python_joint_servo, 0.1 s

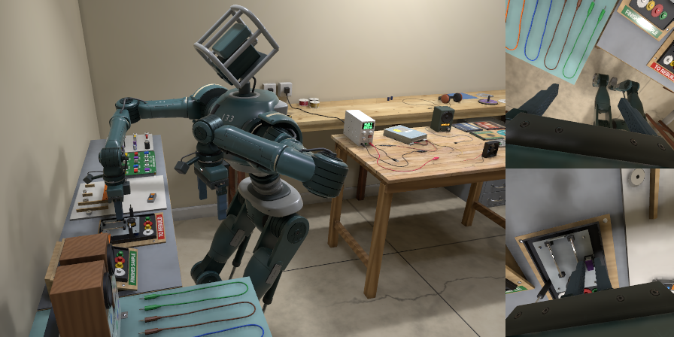R joints 89 29 -103 97 -93 77 -97, 458 -101 50, 1 0 -100, -26 -97 0, 18. L joints 127 79 -104 136 -68 101 -121, 283 289 232, 0 0 -100, 0 -100 0, 110. Torso joints 379. Base. Camera 647 1144 755, -45 -79 -41, -87 49 0
right.servo_j([1.556, 0.514, -1.791, 1.698, -1.620, 1.348, -1.690])
right.gripper.move(0.018)
left.servo_j([2.221, 1.379, -1.811, 2.379, -1.191, 1.757, -2.119])
left.gripper.move(0.110)
torso.move(0.379)
base.move(0.000, 0.000, 0.000)

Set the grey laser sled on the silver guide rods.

right.servo_j([1.560, 0.517, -1.789, 1.702, -1.616, 1.352, -1.685])
right.gripper.move(0.026)
